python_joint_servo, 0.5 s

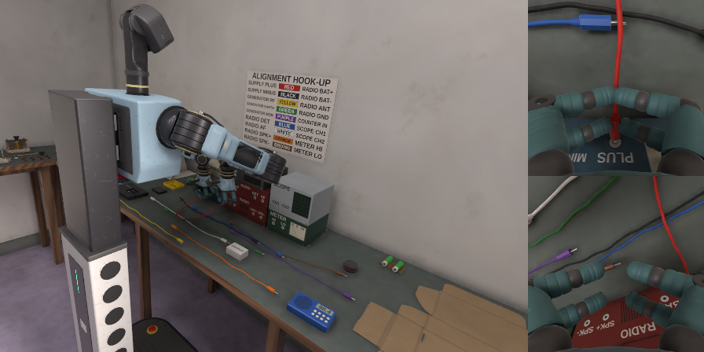R joints 64 25 -90 99 65 -83 11, 405 -40 865, 0 0 -100, 42 91 0, 19, tips 19 -18 109, 19 18 109, -19 17 109, -19 -18 109. L joints 56 39 -86 90 61 -72 -36, 465 172 803, 5 0 -100, 1 100 0, 0, tips 19 4 107, 19 -6 108, -19 -11 108, -19 10 107. Torso joints 760. Base. Camera -397 -838 1403, 75 57 -32, 63 -77 10
right.servo_j([1.122, 0.432, -1.577, 1.729, 1.133, -1.449, 0.192])
right.gripper.move(0.019)
right.move_thumb(0.019, -0.018, 0.109)
right.move_index(0.019, 0.018, 0.109)
right.move_middle(-0.019, 0.017, 0.109)
right.move_ring(-0.019, -0.018, 0.109)
left.servo_j([0.986, 0.687, -1.498, 1.576, 1.063, -1.255, -0.625])
left.gripper.move(0.000)
left.move_thumb(0.019, 0.004, 0.107)
left.move_index(0.019, -0.006, 0.108)
left.move_middle(-0.019, -0.011, 0.108)
left.move_ring(-0.019, 0.010, 0.107)
torso.move(0.760)
base.move(0.000, 0.000, 0.000)

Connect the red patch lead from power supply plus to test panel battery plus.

right.servo_j([1.121, 0.430, -1.577, 1.722, 1.135, -1.448, 0.187])
right.gripper.move(0.020)
left.servo_j([0.996, 0.657, -1.488, 1.513, 1.079, -1.253, -0.662])
left.move_thumb(0.019, -0.005, 0.100)
left.move_index(0.019, 0.009, 0.095)
left.move_middle(-0.019, 0.005, 0.095)
left.move_ring(-0.019, -0.005, 0.095)
